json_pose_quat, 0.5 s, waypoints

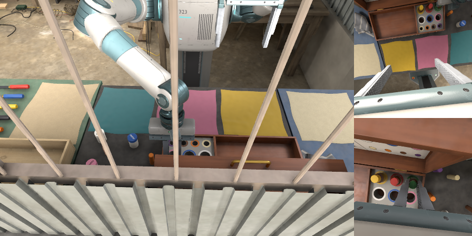R 752 -78 87, 21 0 -98, 0 -100 0, 22. L 509 120 375, 0 0 -100, 0 -100 0, 128. Base. Camera 1144 -45 784, -64 -3 -77, -3 100 -1
{"right": {"position": [0.752, -0.078, 0.087], "rotation": [0.002, 0.994, 0.001, 0.106], "gripper": 0.022}, "left": {"position": [0.509, 0.120, 0.375], "rotation": [0.000, 1.000, 0.000, -0.001], "gripper": 0.128}, "base": [0.000, 0.000, 0.000]}

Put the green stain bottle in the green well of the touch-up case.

{"right": {"position": [0.752, -0.078, 0.073], "rotation": [0.001, 0.994, 0.002, 0.107], "gripper": 0.019}}
